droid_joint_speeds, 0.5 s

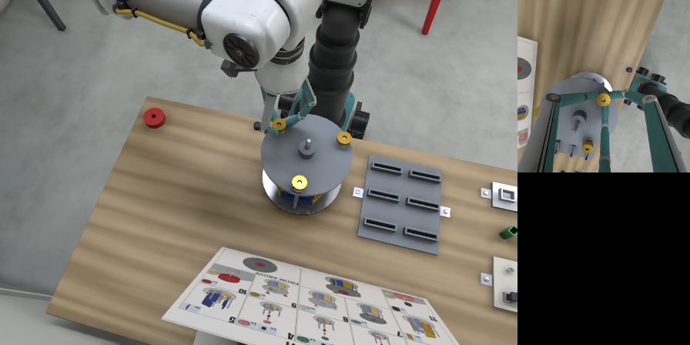R joints 97 33 -84 111 -86 96 86, 427 -33 147, 0 0 -100, -99 12 0, 21, tips 0 -18 198, 14 9 199, -12 10 199. Torso joints 293. Camera 782 75 738, -37 -17 -91, -35 94 -3

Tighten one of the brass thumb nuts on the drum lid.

[-0.01, 0.00, 0.01, 0.00, 0.00, 0.01, -0.18, 0.97, 0.000, 0.000, 0.000, 0.002, -0.002, 0.000, -0.001, -0.002, -0.002, 0.000]
